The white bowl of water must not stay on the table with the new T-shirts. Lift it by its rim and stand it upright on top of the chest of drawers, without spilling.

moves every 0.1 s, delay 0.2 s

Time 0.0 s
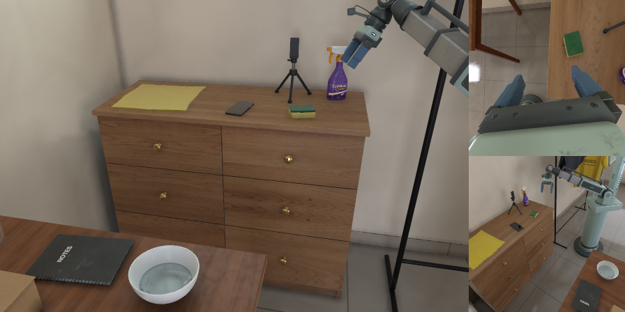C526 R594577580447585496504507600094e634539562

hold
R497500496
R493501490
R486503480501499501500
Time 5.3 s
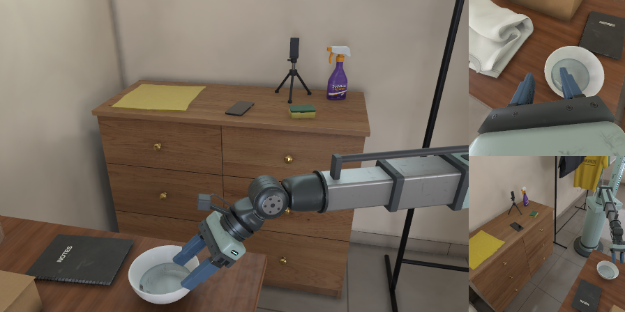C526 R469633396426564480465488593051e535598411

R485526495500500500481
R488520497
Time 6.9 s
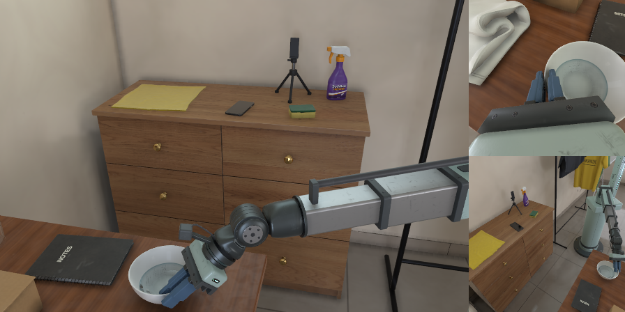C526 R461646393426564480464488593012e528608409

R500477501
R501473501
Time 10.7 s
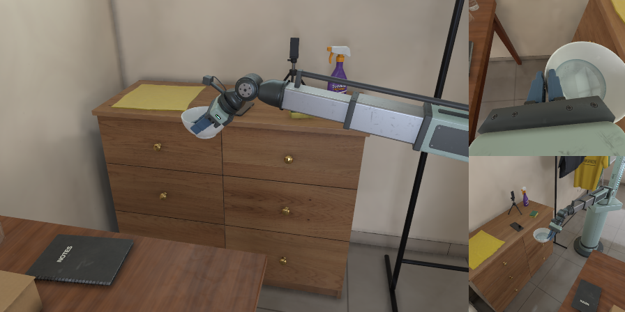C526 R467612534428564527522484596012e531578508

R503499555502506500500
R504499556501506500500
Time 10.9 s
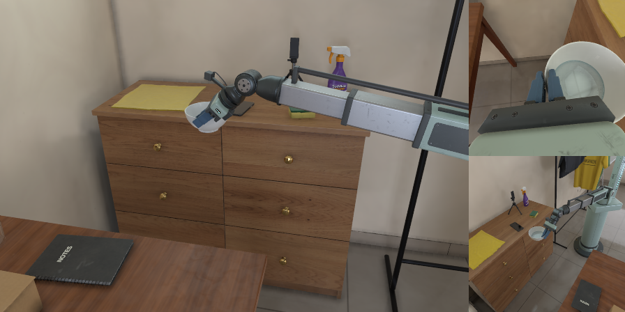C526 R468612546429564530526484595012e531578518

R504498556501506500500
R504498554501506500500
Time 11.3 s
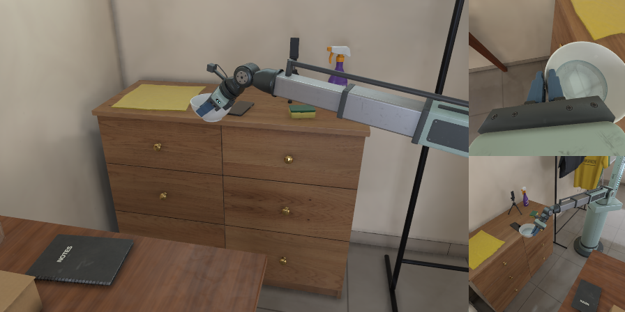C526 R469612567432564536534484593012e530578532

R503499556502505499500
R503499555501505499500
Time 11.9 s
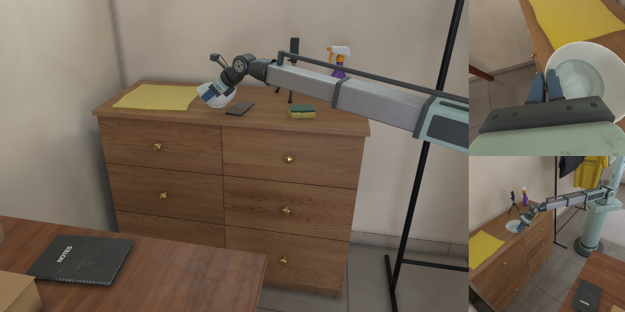C526 R471612603436564543544484589012e528578561

R504499555502505499500
R504499555502505499500
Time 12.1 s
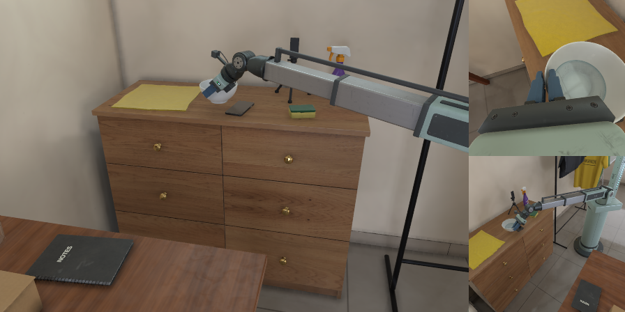C526 R472612618438564546548484586012e527577576

R504499555501504500500
R504499556501504500500
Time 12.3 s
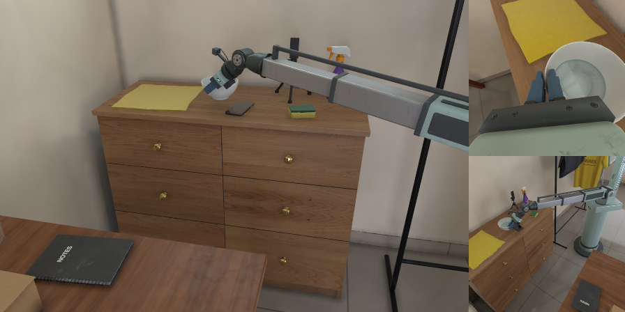C526 R473611630440564548551483585012e526577586

R504500554501504499500
R503504548501504499500
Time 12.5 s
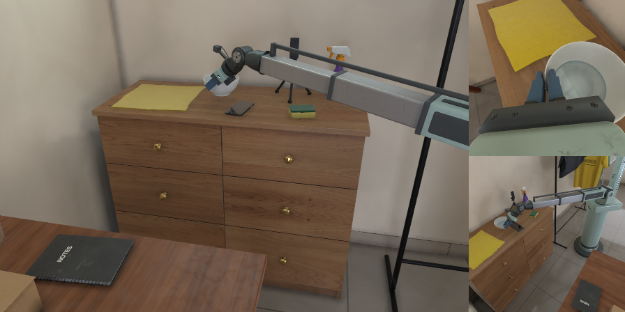C526 R473612642441564550553484583012e525577596

R503508542501503500500
R502513530501502500500
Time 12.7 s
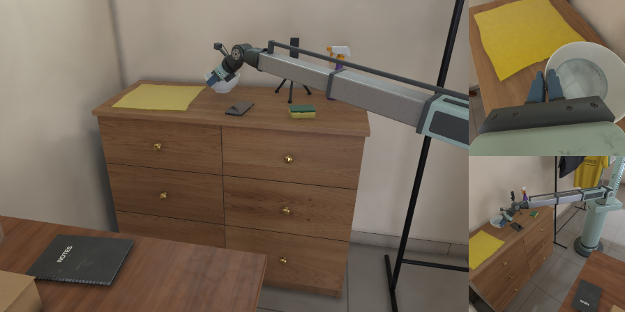C526 R474613653443564551555484582012e524578606

R502516519501502499500
R502516510
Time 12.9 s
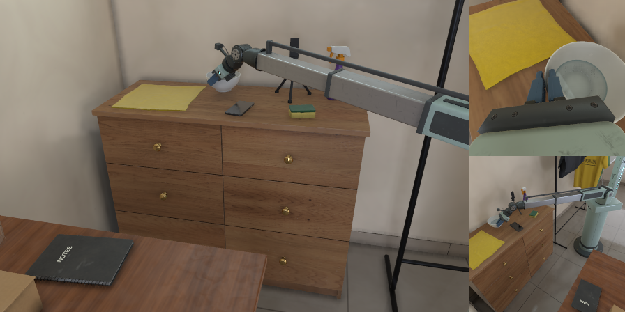C526 R474616660443564552557484581012e524581612

R501513504
R500509500
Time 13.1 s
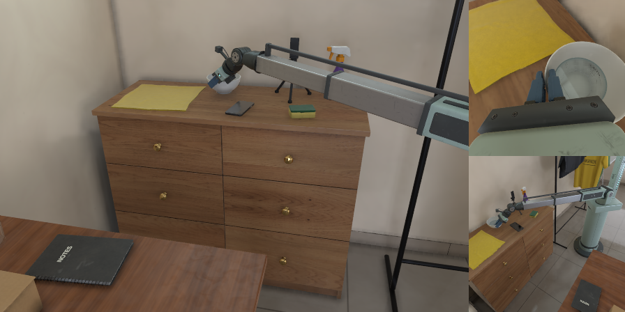C526 R474619662444564553557484580012e524583614

R500506499
R500504500501500499500
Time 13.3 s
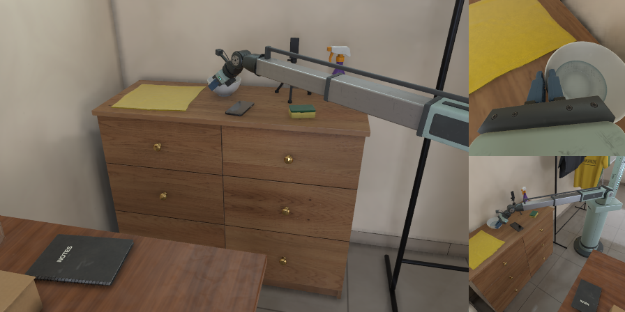C526 R474621663444564553558484580012e524586614

hold
hold
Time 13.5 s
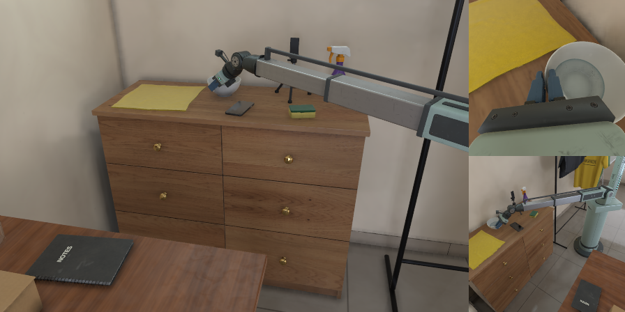C526 R474621663445564554557482580012e523586614

R501505501499500500522
hold
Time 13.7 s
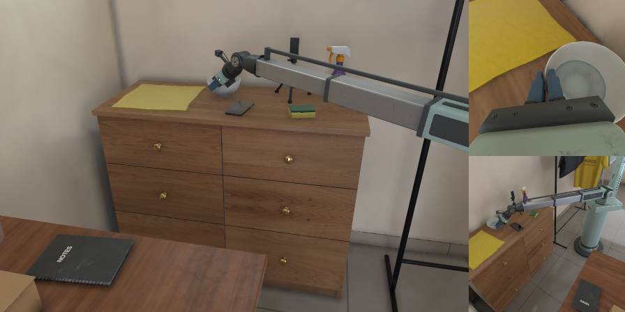C526 R474622663445564554557482580012e523586614

hold
R500503500
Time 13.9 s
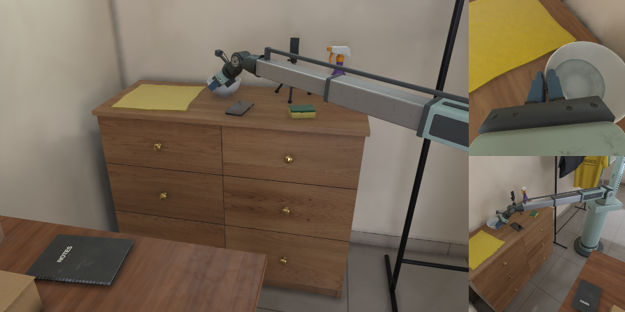C526 R474621663445564553557483580012e523586614

hold
hold
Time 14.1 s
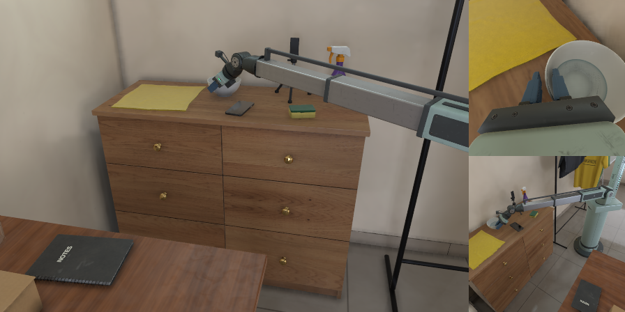C526 R475623663445564553557483580033e523587614

R500499499500500500508
R502495498
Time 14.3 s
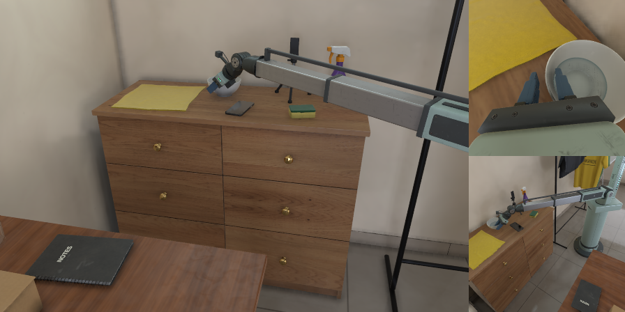C526 R475623663445564553557483580034e523587614

R505488495500500500540
R511476490500500500540
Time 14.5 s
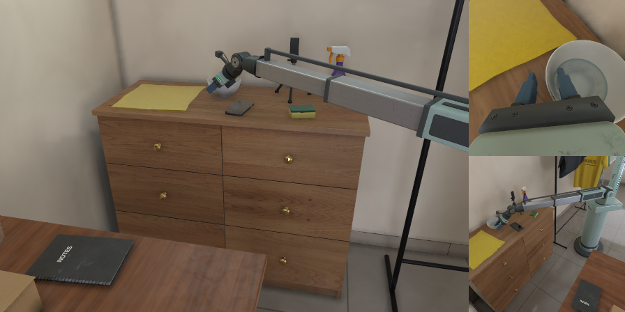C526 R475622663445564553557483580042e523587614

R516466484500500500540
R521460480500500500534
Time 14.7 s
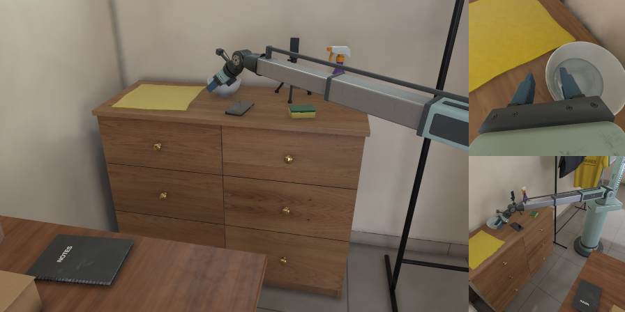C526 R477617661445564553557483580060e526582612

R522457479
R521460480
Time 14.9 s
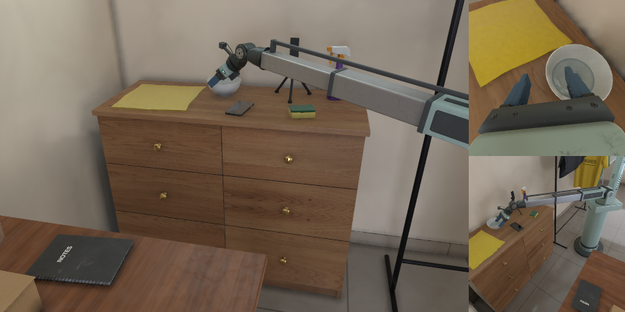C526 R481608656445564553557483580078e530574608

R519464481
R514475486
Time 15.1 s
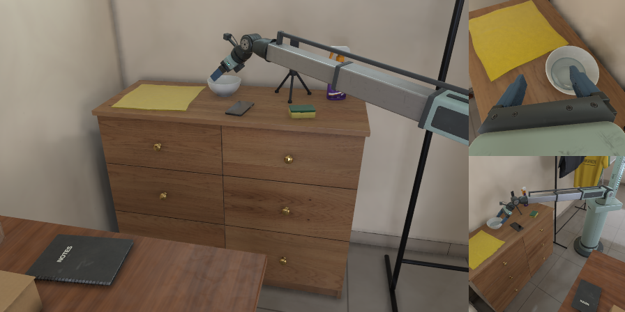C526 R485601653445564553557483580091e532570606

R509485492
R504493497
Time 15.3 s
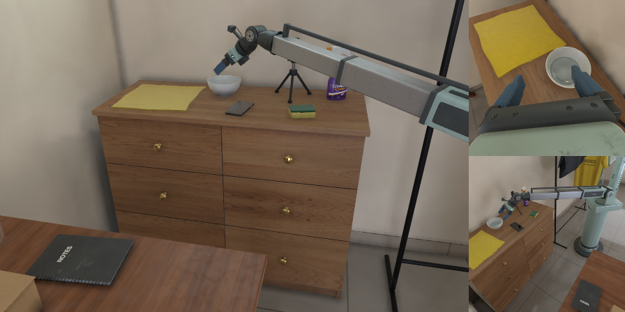C526 R489594649445564553557483580094e538561600

R501497499
hold
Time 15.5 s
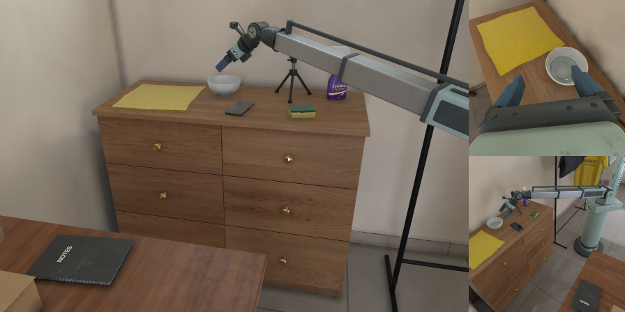C526 R490592648445564553557483580094e539560599

hold
hold
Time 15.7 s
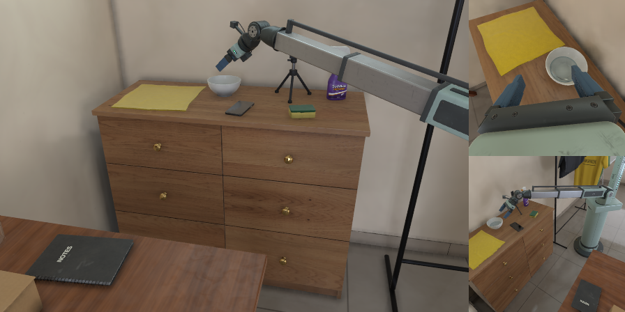C526 R490592648445564553557483580094e539559599

hold
hold
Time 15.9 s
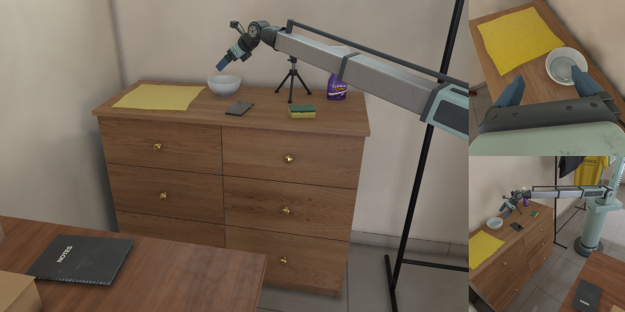C526 R490592648445564553557483580094e539559599

hold
hold
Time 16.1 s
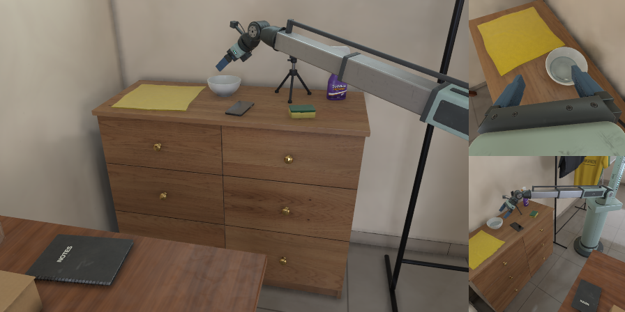C526 R490592648445564553557483580094e539559599

hold
hold
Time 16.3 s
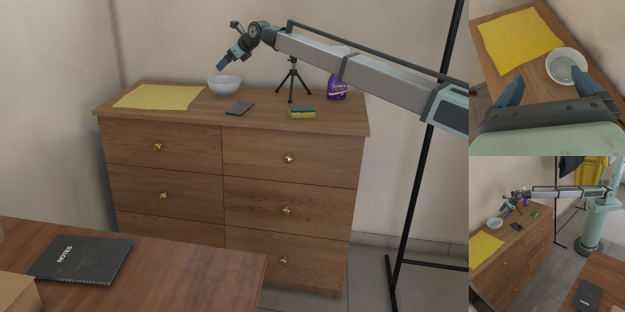C526 R490592648445564553557483580094e539559599

done
